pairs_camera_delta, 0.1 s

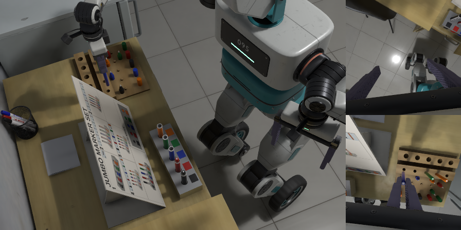R -242 -164 1590, 5 54 84, -35 -78 52, 11. L 333 96 1219, 6 54 84, -84 -43 33, 128. Base. Camera 1398, -6 -54 -84

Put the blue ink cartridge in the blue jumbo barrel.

R: position x=+22 y=+3 z=-31 rotation rx=+0.2 ry=+0.0 rz=-0.1 grip=-2 | L: position x=+0 y=+0 z=+0 | base forward=+0 left=+0 turn_left=+0.0
